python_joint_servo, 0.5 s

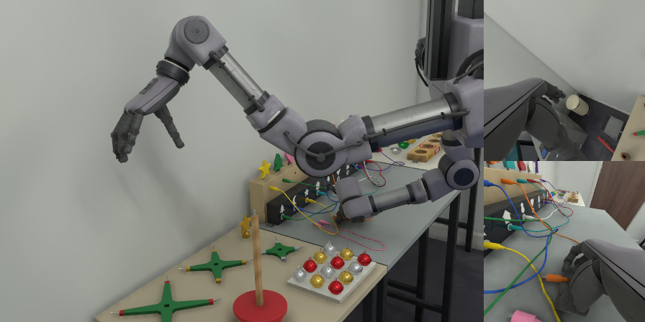R joints -18 4 91 -38 -86 152, 263 -440 -2, 33 -30 -89, -70 -72 -2, 9, tips 16 30 108, 22 65 110, 5 44 74, -11 40 66, -27 38 59. L joints 69 2 73 158 109 -166, 694 237 497, -6 9 -99, -86 -51 1, 96, tips 15 12 123, 26 -105 124, 5 -106 125, -16 -106 122, -40 -102 103. Torso joints 519. Base. Camera 413 1183 806, 10 -94 -34, -99 -9 -6
right.servo_j([-0.316, 0.074, 1.594, -0.665, -1.509, 2.645])
right.gripper.move(0.009)
right.move_thumb(0.016, 0.030, 0.108)
right.move_index(0.022, 0.065, 0.110)
right.move_middle(0.005, 0.044, 0.074)
right.move_ring(-0.011, 0.040, 0.066)
right.move_little(-0.027, 0.038, 0.059)
left.servo_j([1.203, 0.029, 1.267, 2.753, 1.906, -2.898])
left.gripper.move(0.096)
left.move_thumb(0.015, 0.012, 0.123)
left.move_index(0.026, -0.105, 0.124)
left.move_middle(0.005, -0.106, 0.125)
left.move_ring(-0.016, -0.106, 0.122)
left.move_little(-0.040, -0.102, 0.103)
torso.move(0.519)
base.move(0.000, 0.000, 0.000)

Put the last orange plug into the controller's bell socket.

right.servo_j([-0.312, 0.075, 1.576, -0.667, -1.499, 2.652])
right.gripper.move(0.002)
right.move_thumb(0.016, 0.034, 0.108)
right.move_index(0.022, 0.056, 0.110)
right.move_ring(-0.012, 0.040, 0.066)
left.servo_j([1.202, 0.029, 1.269, 2.753, 1.907, -2.898])
